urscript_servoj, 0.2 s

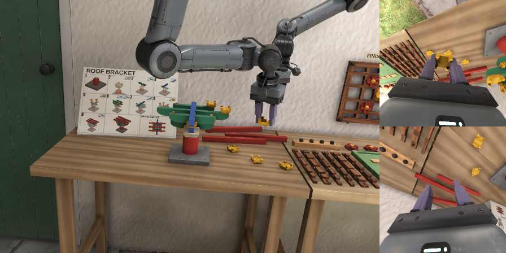R joints 42 70 -92 125 -54 -39 126, 223 -302 211, 0 1 -100, -11 99 1, 53. L joints 9 15 -91 112 -41 -84 67, 50 -77 204, 8 -20 -98, 91 42 -1, 36. Torso joints 774. Base. Camera -670 707 508, 79 -53 -32, -54 -84 7
servoj([0.7280, 1.2185, -1.6080, 2.1764, -0.9477, -0.6722, 2.1943]) # right
rq_move(112) # right
servoj([0.1496, 0.2702, -1.5811, 1.9618, -0.7079, -1.4699, 1.1717]) # left
rq_move(159) # left
set_torso([0.774])
set_base([0.000, 0.000, 0.0000])

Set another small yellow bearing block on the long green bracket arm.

servoj([0.7287, 1.2173, -1.6078, 2.1762, -0.9493, -0.6734, 2.1959]) # right
servoj([-0.0028, 0.3298, -1.3923, 2.1087, -0.7341, -1.5918, 1.0730]) # left
rq_move(254) # left
set_base([0.000, 0.000, 0.0001])
